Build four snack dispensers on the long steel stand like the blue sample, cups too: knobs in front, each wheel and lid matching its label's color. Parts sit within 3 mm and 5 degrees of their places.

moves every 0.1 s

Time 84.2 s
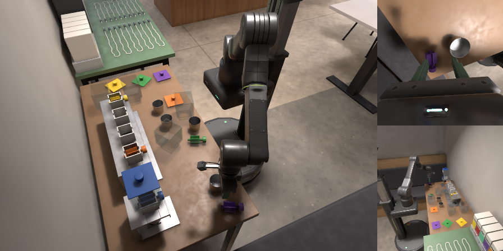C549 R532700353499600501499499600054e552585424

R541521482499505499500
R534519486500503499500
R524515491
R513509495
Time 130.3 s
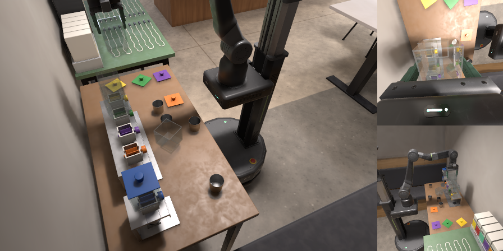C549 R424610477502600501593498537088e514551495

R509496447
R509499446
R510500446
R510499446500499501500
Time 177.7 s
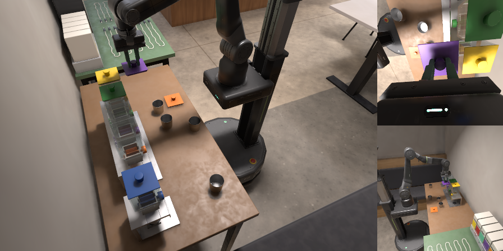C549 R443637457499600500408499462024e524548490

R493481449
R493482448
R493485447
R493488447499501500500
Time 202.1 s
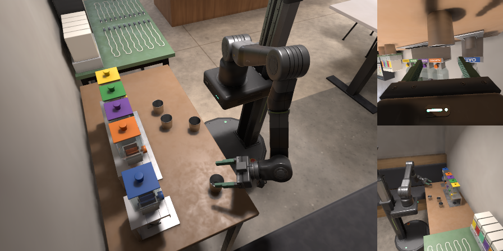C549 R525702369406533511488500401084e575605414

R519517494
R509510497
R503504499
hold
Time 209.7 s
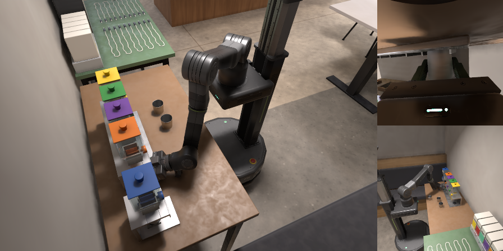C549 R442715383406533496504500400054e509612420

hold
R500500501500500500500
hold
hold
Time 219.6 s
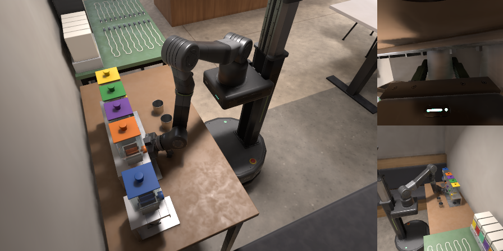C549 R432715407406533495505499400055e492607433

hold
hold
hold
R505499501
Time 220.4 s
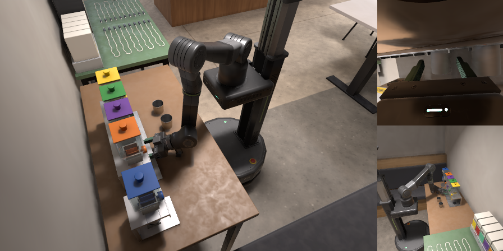C549 R445715408406534495505498400076e498606429

R548495504
R540487504500501500500
R526475505500503501500
R515472513500504502508
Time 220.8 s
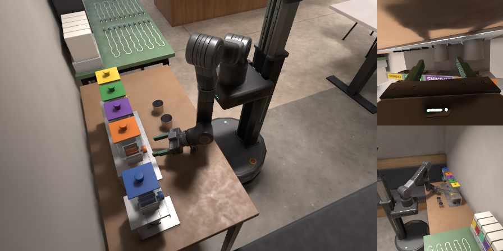C549 R460708410406533497503499400076e512600424

R512477526500504502500
R513484539500505502500
R515490547500506502500
R516496550500506502500
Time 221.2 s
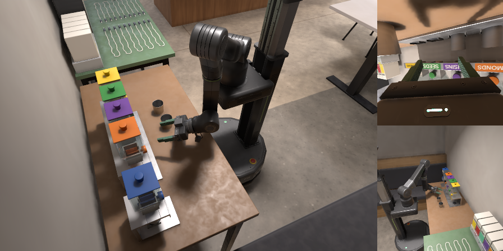C549 R466702427405530504496498400084e515594427

R517499551500505503500
R516501550501505503500
R515503547501505502500
R512506538500504501500
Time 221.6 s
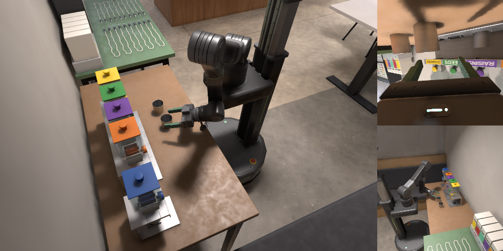C549 R472702445404528509490499401084e514598424

R508508525
R504507513
R502504506500501500500
R501501502
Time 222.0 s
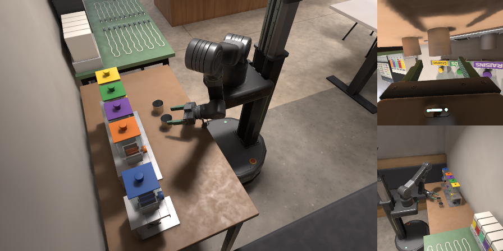C549 R474705452404527511488499401084e511604422

hold
hold
R496506501
R492513501
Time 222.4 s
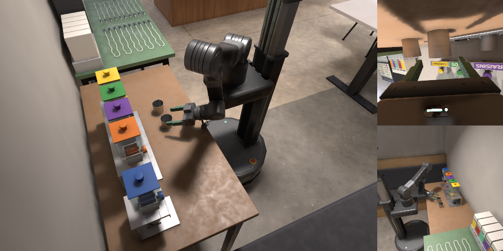C549 R473707452404527512488499401084e511605422

R489519502
R487521502
R488519501
R492514501
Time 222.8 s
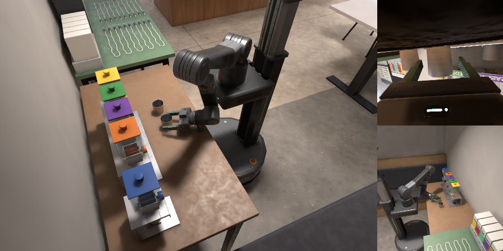C549 R468716452404527512487499401084e502614423

R497507501
hold
hold
R500499501500500500460
hold
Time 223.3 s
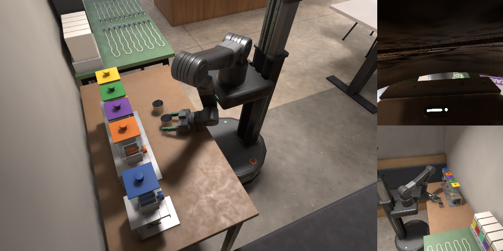C549 R467717452404527512488499401084e500616423

hold
hold
hold
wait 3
R502493502
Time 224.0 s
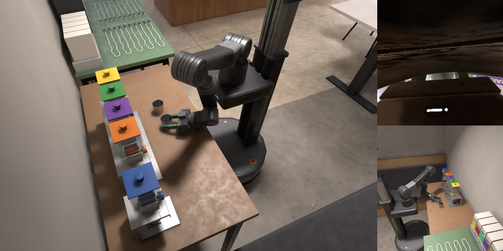C549 R467717452404527512488499401055e500616423

R501487501499499499500
R492485497
R480486492499498500500
R469488486500497501500
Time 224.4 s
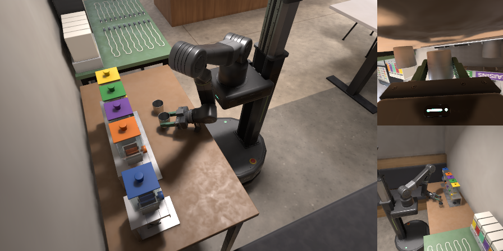C549 R463711450405528510489498401055e497608428

R462490482501496501500
R463494482501495501500
R467498485500495501500
R477503489
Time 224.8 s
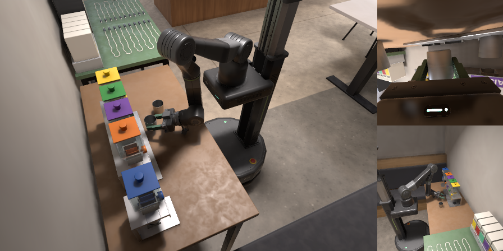C549 R449709443404527505494499400055e488604438

R488506494
R496505498
hold
hold
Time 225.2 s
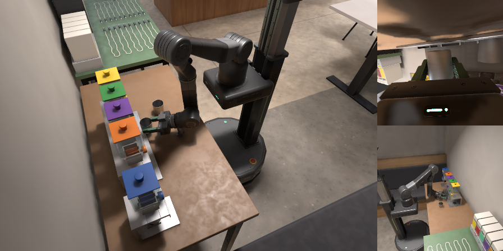C549 R444711441404527503496499400055e486606439

hold
R493502497
R484505494
R476506491
R471505489
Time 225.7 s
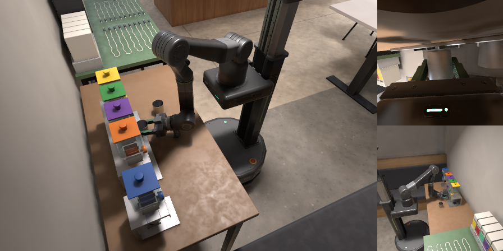C549 R439713439404527504496499400055e483607441

R470502487
R471500488
R477499491
R483499493
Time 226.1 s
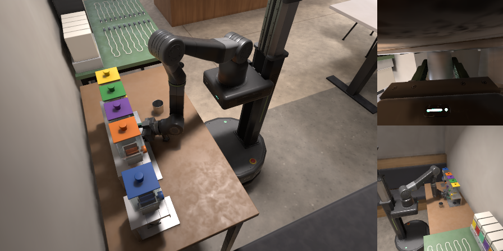C549 R425714433404527504496499400055e480608444

R489501496
R493503498
R497502499
hold
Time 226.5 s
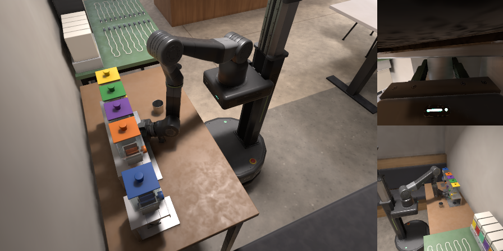C549 R422715431404526504496499400055e478610445

hold
R501500501500500500521
hold
hold
hold
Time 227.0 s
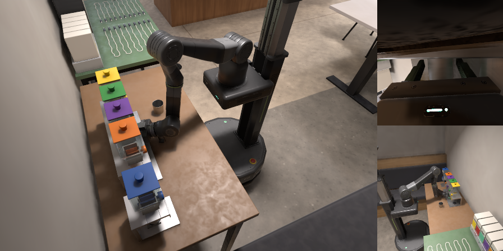C549 R422715431404527504496499400076e478610445

R502499500
R510500501499500499500
R521500502
R534499501
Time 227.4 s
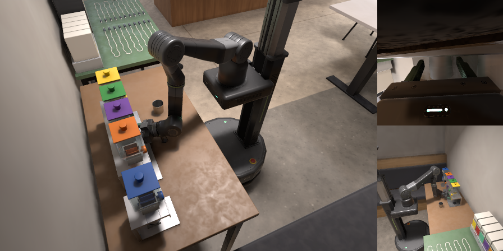C549 R426715432404528503496498400076e480609443

R544498499
R550496498
R549492499
R536482502500503500500
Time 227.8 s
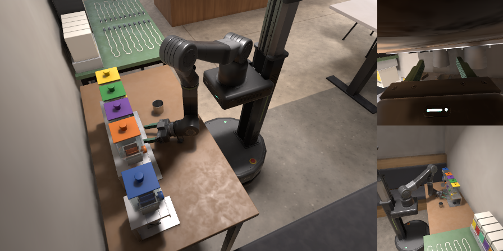C549 R446714431404528503496498400076e493607432

R521472507500505500508
R512473520500506500500
R509480534500506500500
R509487546500507500500
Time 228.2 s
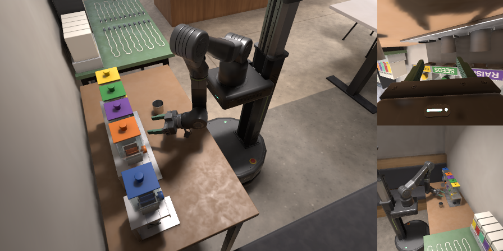C549 R453704436404528509490498401076e500597433

R510493553500508501500
R511497556501508501500
R511500555501508500500
R511503552500508500500
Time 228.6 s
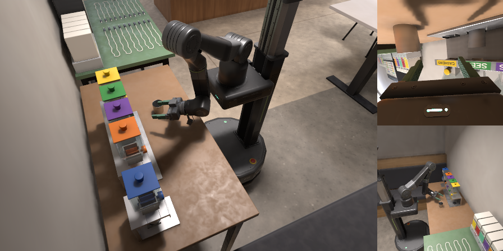C549 R458702462406527521478499403084e492598439

R510505547500507501500
R508507534
R505508521500502500500
R502505510
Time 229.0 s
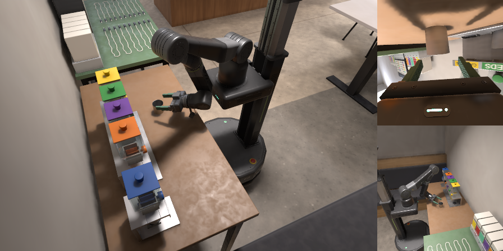C549 R461705477408527527471498404084e482607442

hold
R501500501
hold
R500500501
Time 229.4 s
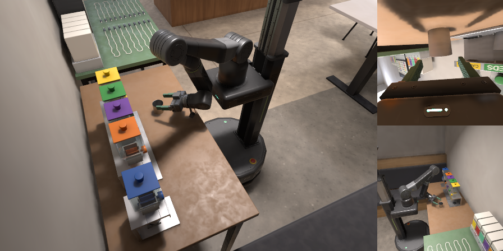C549 R461705477408527528471499404084e482608443

R497505501
R494512502
R490518503
R488522503
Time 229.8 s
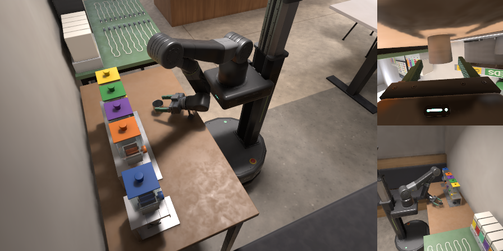C549 R458710478408527528471499404084e477613444

R490519502
R493514502
R497507502
R499502501
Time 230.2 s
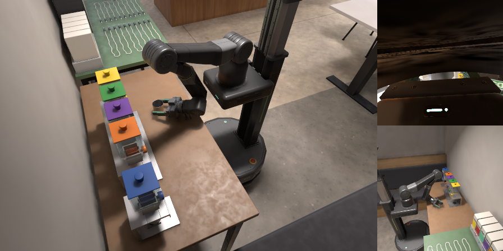C549 R455717479408527528471499404084e472620447

hold
R501499500500500500460
hold
hold
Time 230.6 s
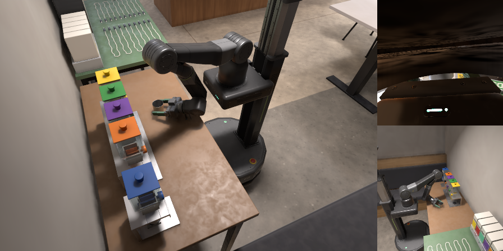C549 R455717478408527528471499404084e472619447

hold
hold
hold
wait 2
R501494501499500500500
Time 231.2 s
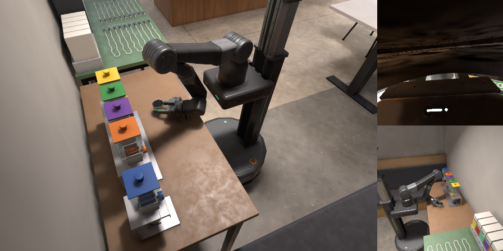C549 R455717478408527528471499404054e472619447

R501488501499499499500
R494485496499497499500
R484485490500494500500
R473488483500490501500
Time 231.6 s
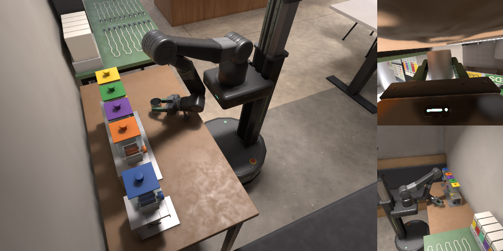C549 R452711476407528523475498403054e472611452

R466491478500487501500
R465494478501486501500
R470497480501488501500
R480503486500492500500
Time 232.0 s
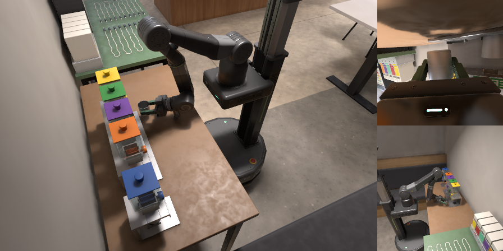C549 R437709467404527507493499400054e467606465

R489507492500496500500
R496505497
hold
hold
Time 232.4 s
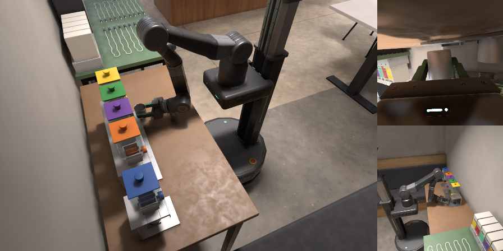C549 R434711465404527503496499400054e465608467

R493502497
R484505494
R476506490
R472505488
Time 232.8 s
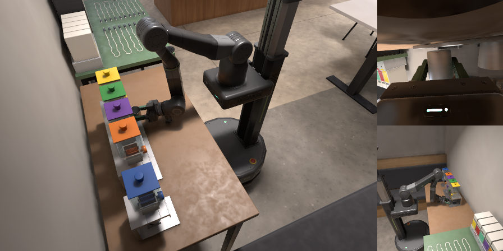C549 R426713462404527504496499400054e465608467

R470503487
R471500488
R477499491
R483499493
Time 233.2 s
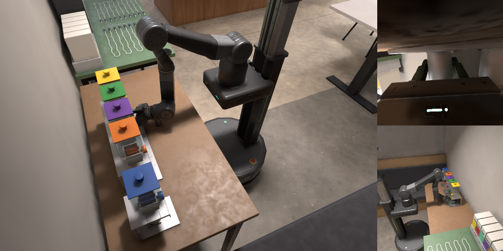C549 R415714457404527504496499400054e465608468

R489501495
R494502497
R498502499
hold
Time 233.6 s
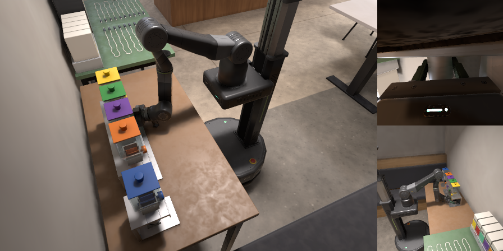C549 R412715456404527503496499400054e464609468

hold
R501500500500500500522
hold
hold
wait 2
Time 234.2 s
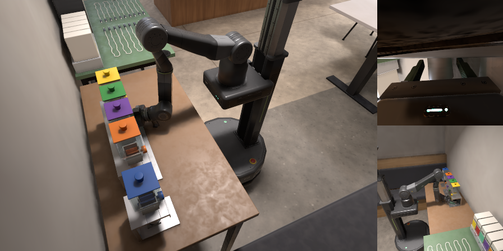C549 R412715455404527503496499400076e464609468

hold
R505500501
R514500502499499499500
R525500501
R536499500
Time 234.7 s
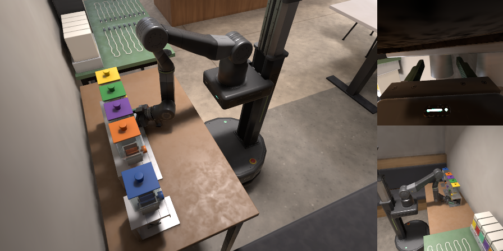C549 R417715456404528502497498400076e465609466

R544498498
R548497498
R543491499
R531481500
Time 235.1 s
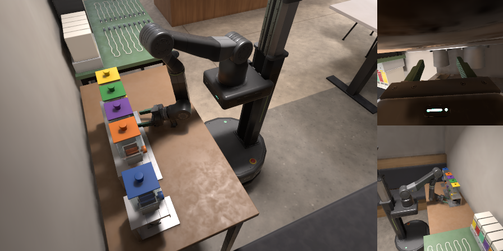C549 R437713455404528502498498400076e471609456

R523471500500501500534
R520465500
R521463499
R524465500
